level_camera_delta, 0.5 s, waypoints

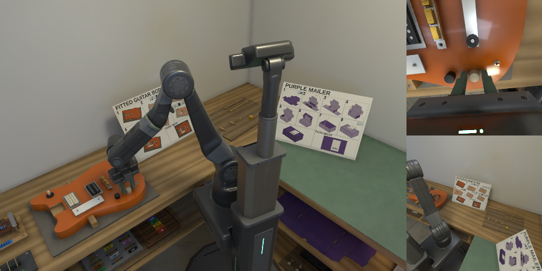R -351 937 931, 0 100 0, 79 0 62, 31. Base. Camera 1869, -2 59 81, 100 4 0

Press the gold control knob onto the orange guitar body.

R500481500500500500498
